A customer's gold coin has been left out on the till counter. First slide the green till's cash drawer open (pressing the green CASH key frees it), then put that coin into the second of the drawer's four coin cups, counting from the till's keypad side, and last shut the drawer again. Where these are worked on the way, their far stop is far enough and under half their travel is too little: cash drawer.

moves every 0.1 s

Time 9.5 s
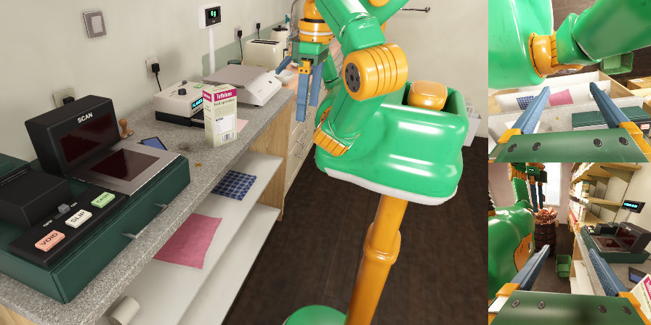C532 R539573491450520416414498551080e592606534 L537571412500600499454499411080e552537371

R501500499 L501500499
L499500499501499500500
L494499499503495502500
L485497497507487505500
L474496495512479506500e493512487
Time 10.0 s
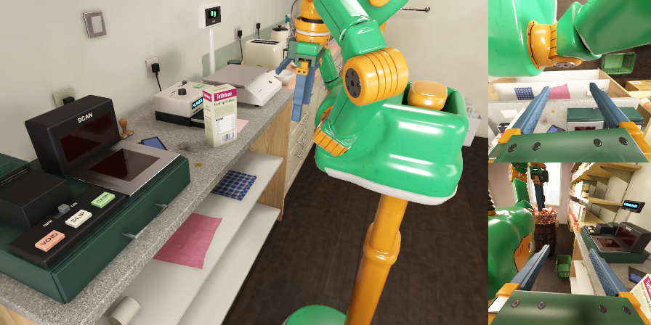C532 R539573491450520416414499551080e592606534 L532570412495600507467505406080e551538369

L462494493516470507500e488517483
L451493489520462507500e486521481
L442494484525455505500e484527479
L434497479529448502500e481533479
L427502474531444497500e477537483
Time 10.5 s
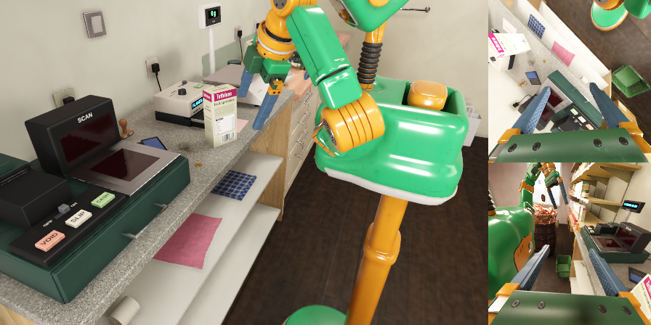C532 R539573491450520416414499551080e592606534 L502568404471588537542547422080e542552359

L422510470533441493500e473540487
L421521470532440488500e470542493
L421532474532441485500e466543500
L425541481530443483500e465543507
L431546491526447483500e466539515
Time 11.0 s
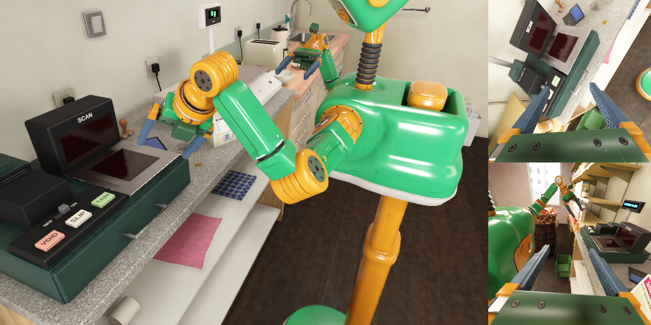C532 R538573491450520416414499551080e592606534 L459584391449575542586541530080e525574357

L437548501522450484500e465535521
L444545510518455486500e467528527
L452540518514460489500e470523531
L461533523510465493500e476519531
L469525525508471497500e480515530
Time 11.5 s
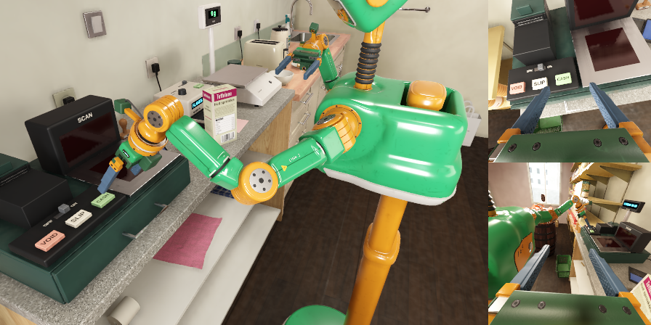C532 R538573491450520416414499551080e592606534 L432606400441577524545507589080e509589372

L475517524506476500500
L481510522504482502500
L487506518503487502500
L493503512502491502500
L498500506
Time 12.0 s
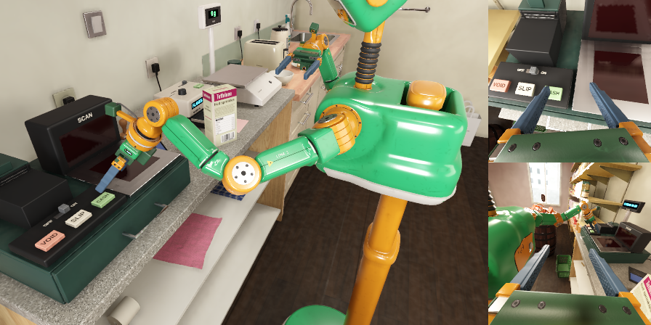C532 R538573491450520416414499551080e592606534 L424610409435575513520501598080e503592383

L500499501
hold
hold
hold
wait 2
L503499500
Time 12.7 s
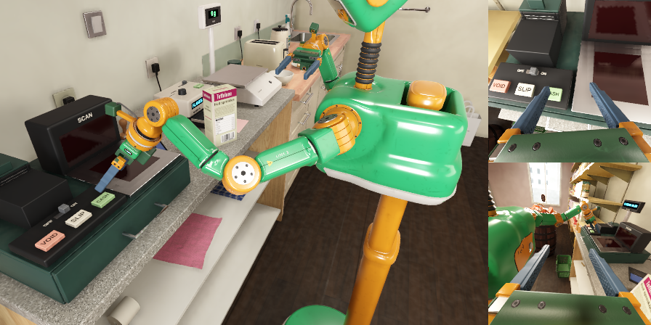C532 R538573491450520416414499551080e592606534 L424610409435574513520500598080e503592384

hold
hold
hold
L500505501
L499511502
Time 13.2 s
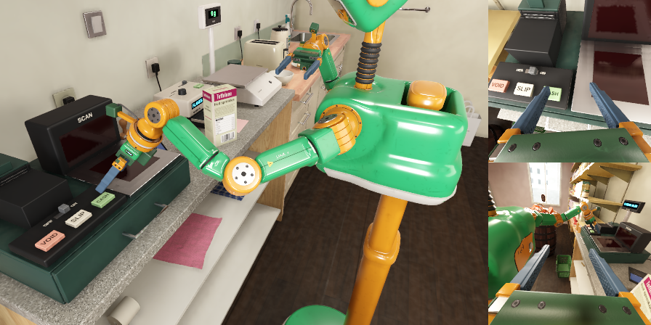C532 R539573491450520416414499551080e592606534 L424611410435574513520500598080e503593384

L500511501
L501508501
L501507500
L501506500
hold
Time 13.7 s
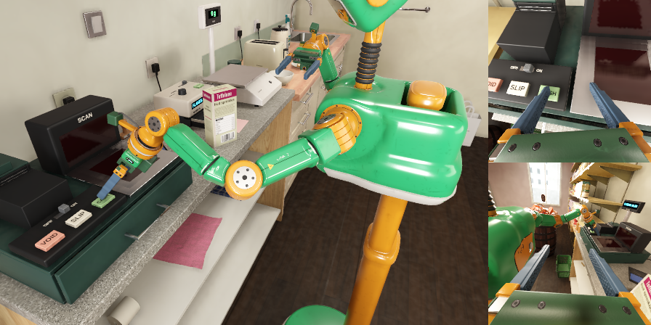C532 R539573491450520416414499551080e592606534 L423616410434574513520500598080e504595383

L502501500
hold
hold
hold
L505490498
